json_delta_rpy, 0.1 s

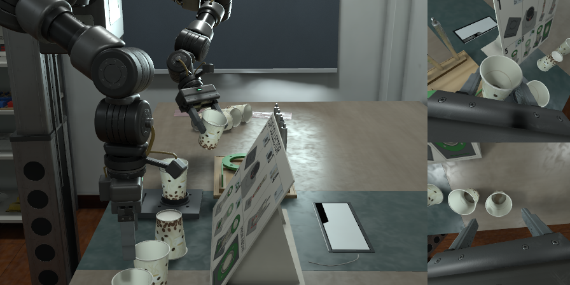R 238 -748 176, -1 0 -100, 6 -100 0, 90. L 402 -194 199, 41 -63 -66, -83 -55 0, 62. Base. Camera 352 -1556 625, 4 94 -33, 100 -4 -1

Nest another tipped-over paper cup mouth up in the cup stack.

{"left": {"position": {"x": -17.6, "y": -13.3, "z": 0.9}, "rotation": {"roll": -3.0, "pitch": -1.7, "yaw": -1.7}, "grip": 0.55}}
